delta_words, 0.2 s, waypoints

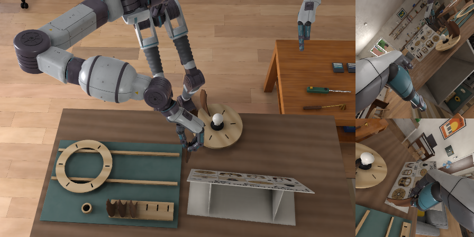R -7 1161 573, -9 93 -36, 97 0 -25, 0, tips 21 47 153, 34 67 155, 9 66 154. L 494 1158 1066, 9 93 -36, 30 32 90, 83, tips 21 14 152, 22 -125 154, 8 -54 93. Base. Camera 1394, -4 86 51, 100 4 0

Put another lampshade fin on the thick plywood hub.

R right 36 up 4 away 40 cw 2 tipright 1t501514495i498493497m499493496 L right 0 open 1t501500501i500496499m500500500 B500500500
